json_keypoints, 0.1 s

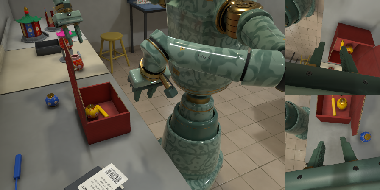R 558 -186 269, -13 43 -89, 95 32 2, 36. L 427 242 212, 0 -44 -90, 100 1 0, 36. Base. Camera 663 776 599, -33 -76 -55, -92 40 0
{"right": {"points": [572.8, -238.2, 376.4, 531.2, -195.2, 268.6, 584.3, -177.4, 269.7]}, "left": {"points": [426.9, 293.8, 320.0, 455.0, 241.9, 211.9, 399.0, 241.3, 212.1]}, "base": [0.0, 0.0, 0.000]}

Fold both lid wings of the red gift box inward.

{"right": {"points": [580.9, -261.8, 355.7, 540.9, -199.5, 256.8, 597.2, -185.7, 259.8]}, "left": {"points": [461.6, 308.2, 326.0, 489.9, 249.2, 221.5, 433.1, 248.6, 221.9]}, "base": [0.1, 0.0, 0.000]}
